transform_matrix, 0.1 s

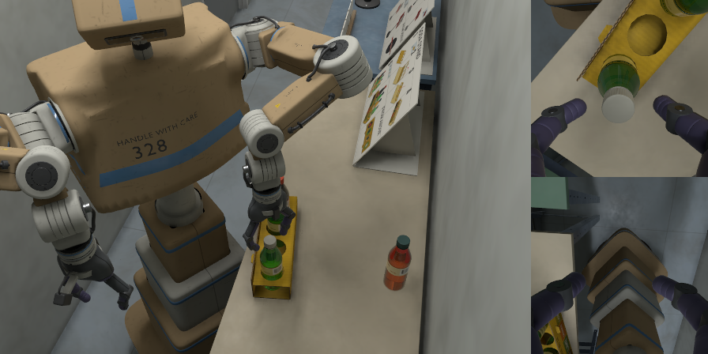R 329 -287 1094, 0 0 -100, -74 -67 0, 58, tips 0 -38 146, 0 37 147. L 308 89 961, 0 0 -100, 2 100 0, 58, tips 0 37 146, 0 -37 147. Base. Camera 933 -304 1916, -59 37 -72, 57 82 -5
right matrix: 0.667 -0.745 0.001 0.329 -0.745 -0.667 0.002 -0.287 -0.001 -0.002 -1.000 1.094; gripper: 0.058; thumb: 0.000 -0.038 0.146; index: 0.000 0.037 0.147
left matrix: -1.000 0.022 0.000 0.308 0.022 1.000 -0.001 0.089 0.000 -0.001 -1.000 0.961; gripper: 0.058; thumb: 0.000 0.037 0.146; index: 0.000 -0.037 0.147
base: 0.000 0.000 0.000

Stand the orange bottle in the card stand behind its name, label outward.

right matrix: 0.667 -0.745 0.001 0.328 -0.745 -0.667 0.001 -0.288 0.000 -0.001 -1.000 1.095; thumb: 0.000 -0.037 0.146
left matrix: -0.999 0.053 0.001 0.317 0.053 0.999 -0.001 0.111 -0.001 -0.001 -1.000 1.000
